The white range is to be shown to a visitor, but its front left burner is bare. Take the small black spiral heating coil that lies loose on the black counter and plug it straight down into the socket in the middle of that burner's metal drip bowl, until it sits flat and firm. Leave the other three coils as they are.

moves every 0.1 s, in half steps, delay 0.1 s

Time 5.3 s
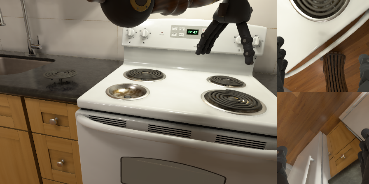C522 R625522284500600500448500586126t500425645i523574647m500574647r477574647e556491242 L564522386500600500552500414126t500576645i523426647m500426647r477426647e494491344

hold
Lt500502499i500498499m500498499r500498499
Lt500510494i500490495m500490495r500490495
Lt500519487i500480489m500480489r500480489
Lt500524482i500476484m500476484r500476484
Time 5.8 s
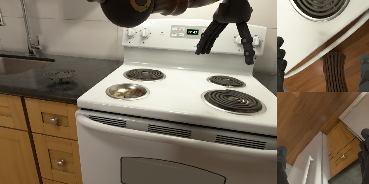C522 R625522284500600500448500586126t500425645i523574647m500574647r477574647e556491242 L564522386500600500552500414126t500578644i523424645m500424645r477424645e494491344

Lt500520484i500480486m500480486r500480486
hold
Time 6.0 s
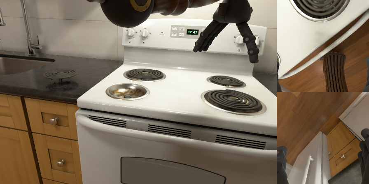C522 R625522284500600500448500586126t500425645i523574647m500574647r477574647e556491242 L564522386500600500552500414126t500593633i523406635m500406635r477406635e494491344

Li500495496m500495496r500495496
hold
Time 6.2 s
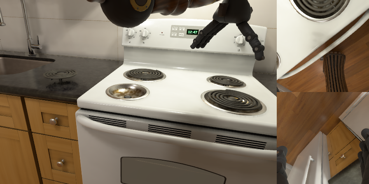C522 R625522284500600500448500586126t500425645i523574647m500574647r477574647e556491242 L564522386500600500552500414126t500600628i523399630m500399630r477399630e494491344

Lt500499501i500501500m500501500r500501500
L499500506t500495505i500505503m500505503r500505503
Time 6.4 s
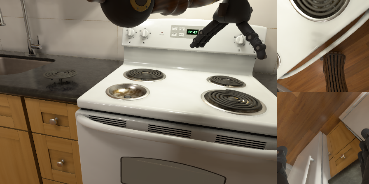C522 R625522284500600500448500586126t500425645i523574647m500574647r477574647e556491242 L564522386500600500552500414126t500602625i523398629m500398629r477398629e494491344

L496502517i500505503m500505503r500505503
R498498500 L487504528t500494505i500506503m500506503r500506503
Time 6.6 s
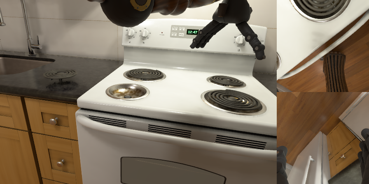C522 R625522284500600500448500586126t500425645i523574647m500574647r477574647e556491242 L564522386500600500552500414126t500600628i523401631m500401631r477401631e494491344

L475506537i500502501m500502501r500502501
L465506543t500488508i500506504m500506504r500506504
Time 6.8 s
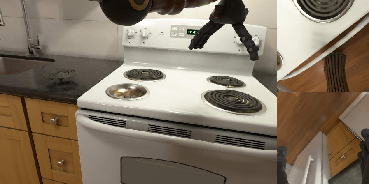C522 R625522284500600500448500586126t500425645i523574647m500574647r477574647e556491242 L561523391500600500552500414126t500596631i523406633m500406633r477406633e492491347

L460508546t500496503i500502501m500502501r500502501
L456510545502500499500t500491505i500505503m500505503r500505503
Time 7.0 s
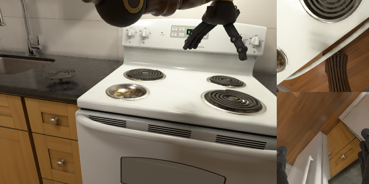C522 R625522284500600500448500586126t500425645i523574647m500574647r477574647e556491242 L557524396500600500552500414126t500591634i523408635m500408635r477408635e489492350

L454508544t500503498i500499499m500499499r500499499
L454506546
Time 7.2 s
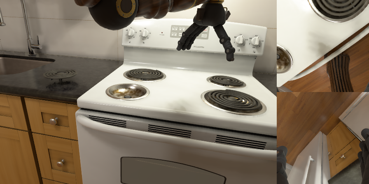C522 R625522284500600500448500586126t500425645i523574647m500574647r477574647e556491242 L553525400501600501552500414126t500589635i523409635m500409635r477409635e487493352

L450508546
L446508545t500503498
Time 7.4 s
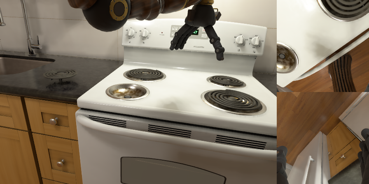C522 R625522284500600500448500586126t500425645i523574647m500574647r477574647e556491242 L548525405501600501552500414126t500592633i523408634m500408634r477408634e483494355

L445508542
L441508541500500498500
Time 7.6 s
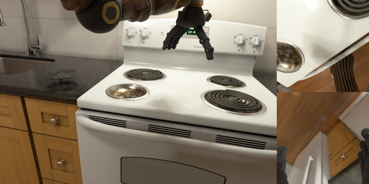C522 R625522284500600500448500586126t500425645i523574647m500574647r477574647e556491242 L540527411501600501552500414126t500594632i523407634m500407634r477407634e476496360

L437508540
L431508537502500499500
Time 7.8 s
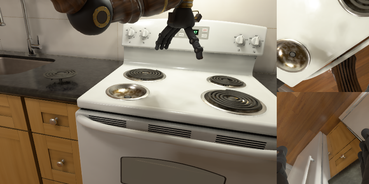C522 R625522284500600500448500586126t500425645i523574647m500574647r477574647e556491242 L535528415501600501552500414126t500594632i523407634m500407634r477407634e473497361

L424508533
L413508526500500498500
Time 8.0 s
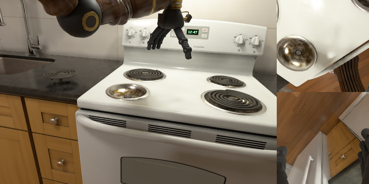C522 R625522284500600500448500586126t500425645i523574647m500574647r477574647e556491242 L527529419502600502552501414126t500594632i523407634m500407634r477407634e466499364

L399508517501500496500
L396508504500500498500
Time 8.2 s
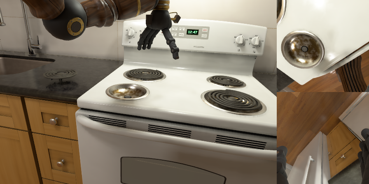C522 R625522284500600500448500586126t500425645i523574647m500574647r477574647e556491242 L517530421503600503552501414126t500594632i523407634m500407634r477407634e457501367

L403506491498500501500
L424504490497500503500
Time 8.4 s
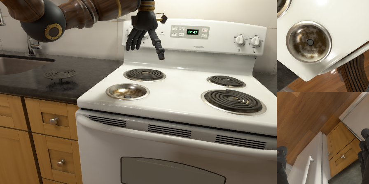C522 R625522284500600500448500586126t500425645i523574647m500574647r477574647e556491242 L503531421503600503552501414126t500594632i523407634m500407634r477407634e437503371

L445504497499500506500
L457506508499500506500
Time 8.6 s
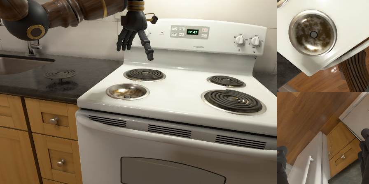C522 R625521284500600500448500586126t500425645i523574647m500574647r477574647e556491242 L498531420502600503552501414126t500594632i523407634m500407634r477407634e433503372

L457508516497500505500
L449508523
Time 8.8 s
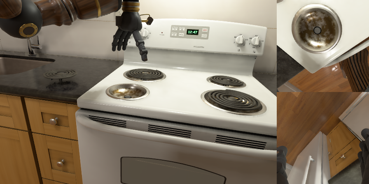C522 R625522284500600500448500586126t500425645i523574647m500574647r477574647e556491242 L492532422500600502552502414126t500594632i523407634m500407634r477407634e426501373

L444506528
L440506529
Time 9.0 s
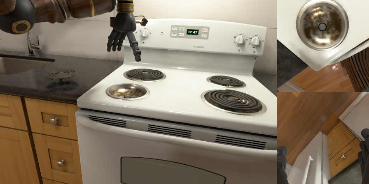C522 R625522284500600500448500586126t500425645i523574647m500574647r477574647e556491242 L488533424499600501552502414126t500594632i523407634m500407634r477407634e423499374

L440506529502500500500
L442508529
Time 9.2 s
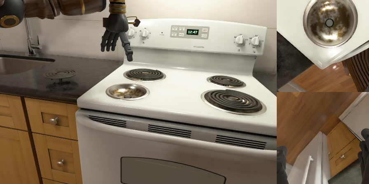C522 R625522284500600500448500586126t500425645i523574647m500574647r477574647e556491242 L479534428499600502551502414126t500594632i523407634m500407634r477407634e413494377

L443508530
L443506530
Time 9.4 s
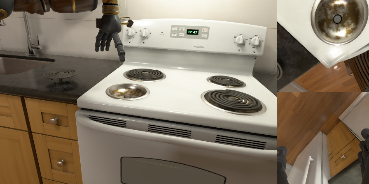C522 R625522284500600500448500586126t500425645i523574647m500574647r477574647e556491242 L473535431499600502551502414126t500594632i523407634m500407634r477407634e406489378

L442506529
L440508529
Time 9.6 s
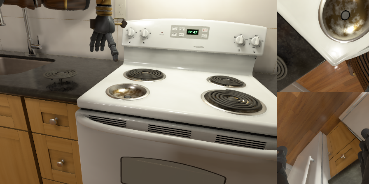C522 R625522284500600500448500586126t500425645i523574647m500574647r477574647e556491242 L468535434499600502551502414126t500594632i523407634m500407634r477407634e403487379

L440508529
L442506529
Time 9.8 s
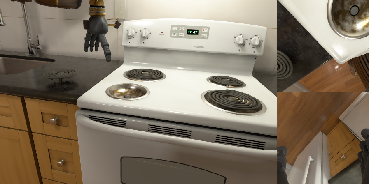C522 R625522284500600500448500586126t500425645i523574647m500574647r477574647e556491242 L460537438499600502551502414126t500594632i523407634m500407634r477407634e396478380

L443506530
L443508530
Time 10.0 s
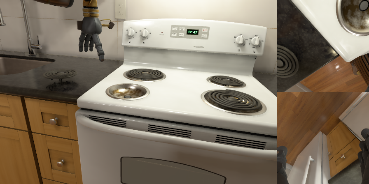C522 R625522284500600500448500586126t500425645i523574647m500574647r477574647e556491242 L455537440499600502552502414126t500594632i523407634m500407634r477407634e394475380

L442508529
L442506529502500500500
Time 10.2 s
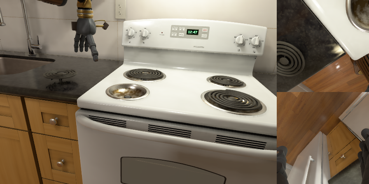C522 R625522284500600500448500586126t500425645i523574647m500574647r477574647e556491242 L447539444499600502552502414126t500594632i523407634m500407634r477407634e389467381

L442506529
L442508529
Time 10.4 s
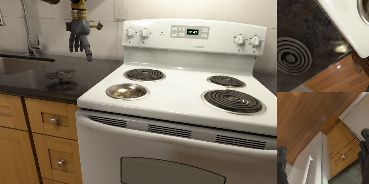C522 R625522284500600500448500586126t500425645i523574647m500574647r477574647e556491242 L440539447499600503551503414126t500594632i523407634m500407634r477407634e388461382

L442510529
L443514530
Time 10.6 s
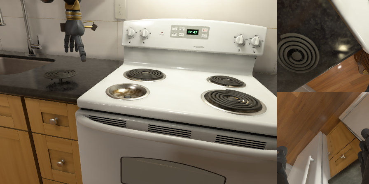C522 R625522284500600500448500586126t500425645i523574647m500574647r477574647e556491242 L434541451499600503551503414126t500594632i523407634m500407634r477407634e387457382

L443520530
L446526526
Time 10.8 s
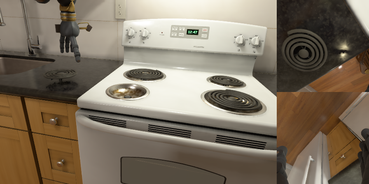C522 R625522284500600500448500586126t500425645i523574647m500574647r477574647e556491242 L429542453499600503551503414126t500594632i523407634m500407634r477407634e387457382

L449530525501500502500
L453532524
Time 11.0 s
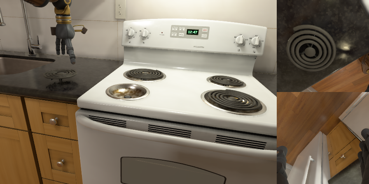C522 R625522284500600500448500586126t500425645i523574647m500574647r477574647e556491242 L423545456499600503551503414126t500594632i523407634m500407634r477407634e387460382

L460534519
L472528514
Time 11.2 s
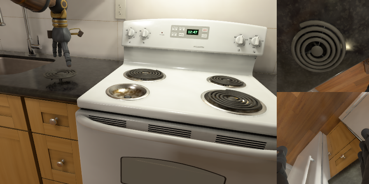C522 R625522284500600500448500586126t500425645i523574647m500574647r477574647e556491242 L417550459498600503551503414126t500594632i523407634m500407634r477407634e388468380

L484520508
L491510504
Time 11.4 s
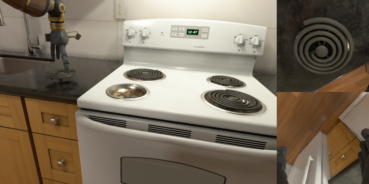C522 R625522284500600500448500586126t500425645i523574647m500574647r477574647e556491242 L415552460498600503551503414126t500594632i523407634m500407634r477407634e389470380

hold
hold
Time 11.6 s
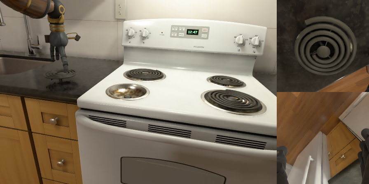C522 R625522284500600500448500586126t500425645i523574647m500574647r477574647e556491242 L415553460498600503551504414126t500594632i523407634m500407634r477407634e390472380

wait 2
L495508495
L490520491
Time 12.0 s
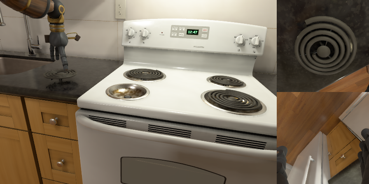C522 R625522284500600500448500586126t500425645i523574647m500574647r477574647e556491242 L415553460498600503551504414126t500594632i523407634m500407634r477407634e389471380

L488530491
L487534493
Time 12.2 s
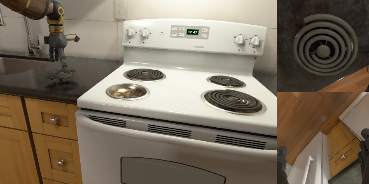C522 R625522284500600500448500586126t500425645i523574647m500574647r477574647e556491242 L413556459498600503551504414126t500594632i523407634m500407634r477407634e389473379

L493534496
L499530498
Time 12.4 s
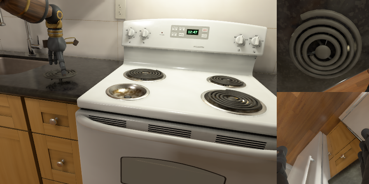C522 R625522284500600500448500586126t500425645i523574647m500574647r477574647e556491242 L412559458498600503551504414126t500594632i523407634m500407634r477407634e389474379

L500522500
L500512500
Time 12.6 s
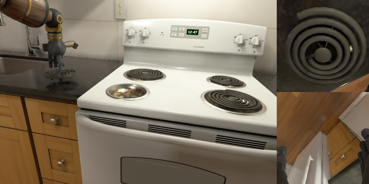C522 R625522284500600500448500586126t500425645i523574647m500574647r477574647e556491242 L412562458498600503551504414126t500594632i523407634m500407634r477407634e391477378

L498504500
hold
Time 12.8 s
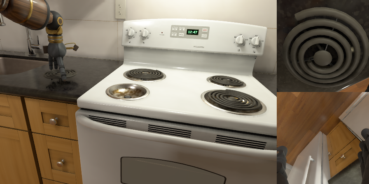C522 R625522284500600500448500586126t500425645i523574647m500574647r477574647e556491242 L412564458498600503551504414126t500594632i523407634m500407634r477407634e392479378

L500500498
Lt500496503i500505503m500505503r500505503
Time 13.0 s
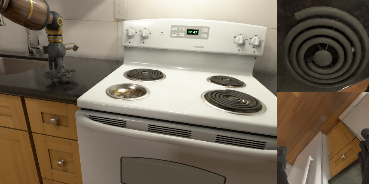C522 R625522284500600500448500586126t500425645i523574647m500574647r477574647e556491242 L412564458498600503551504414126t500594632i523407634m500407634r477407634e392479378

Lt500489509i500512509m500512509r500512509
Lt500492506i500509506m500509506r500509506
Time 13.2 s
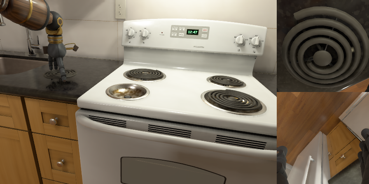C522 R625522284500600500448500586126t500425645i523574647m500574647r477574647e556491242 L412564458498600503551504414126t500594632i523408634m500408634r477408634e392479378

Lt500495503i500502502m500502502r500502502
Lt500490505i500504502m500505503r500504502
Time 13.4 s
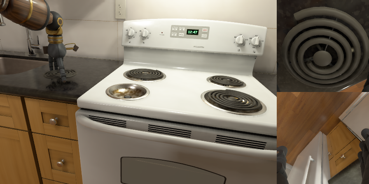C522 R625522284500600500448500586126t500425645i523574647m500574647r477574647e556491242 L412564458498600503551504414126t500589637i523415640m500414639r477415640e392479378

Lt500484507i500507503m500510504r500507503
Lt500484507i500508504m500511505r500508504
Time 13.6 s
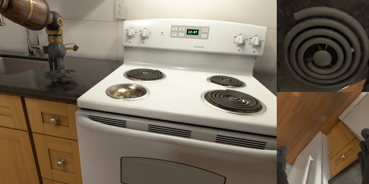C522 R625522284500600500448500586126t500425645i523574647m500574647r477574647e556491242 L412564458498600503551504414126t500587638i523415640m500413639r477415640e392479378

Lt500484507i500509504m500513506r500509504
Li500509504
Lm500513506
hold
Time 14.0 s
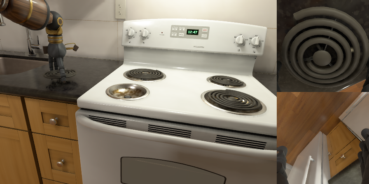C522 R625522284500600500448500586126t500425645i523574647m500574647r477574647e556491242 L412564458498600503551504414126t500584639i523417641m500414639r477417641e392479378

hold
L502492500
L507484498
L520474493
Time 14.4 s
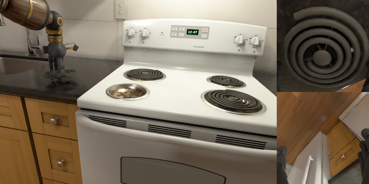C522 R625522284500600500448500586126t500425645i523574647m500574647r477574647e556491242 L412564458498600503551504414126t500584639i523417641m500414640r477417641e391478378

L536468486
L553472476
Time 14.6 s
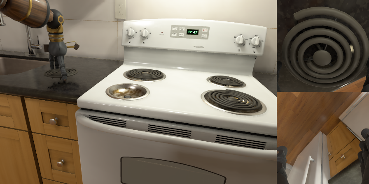C522 R625522284500600500448500586126t500425645i523574647m500574647r477574647e556491242 L414561458498600503551504414126t500584639i523417641m500414640r477417641e390476378

L567484471
L575494471
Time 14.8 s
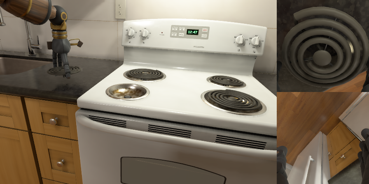C522 R625522284500600500448500586126t500425645i523574647m500574647r477574647e556491242 L420558455498600504551504414126t500584639i523417641m500414640r477417641e389474378

L579498470t500486507m500513506
L580498468
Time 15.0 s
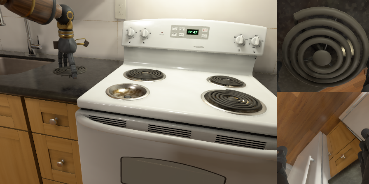C522 R625522284500600500448500586126t500425645i523574647m500574647r477574647e556491242 L430558451498600504551504414126t500584639i523417641m500414640r477417641e391478378

L580498468
L580498468
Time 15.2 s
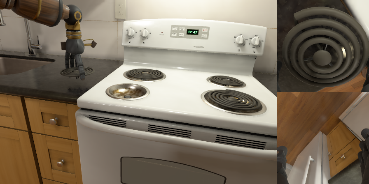C522 R625522284500600500448500586126t500425645i523574647m500574647r477574647e556491242 L439558448498600503551504414126t500585639i523417641m500415640r477418641e394482377

L580498468
L580498468
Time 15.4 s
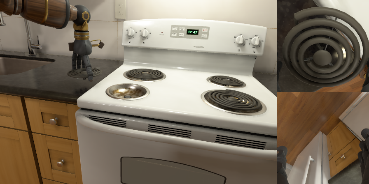C522 R625522284500600500448500586126t500425645i523574647m500574647r477574647e556491242 L446558445498600503551504414126t500585639i523417641m500415640r477418641e396485376

L580498468
L580498468
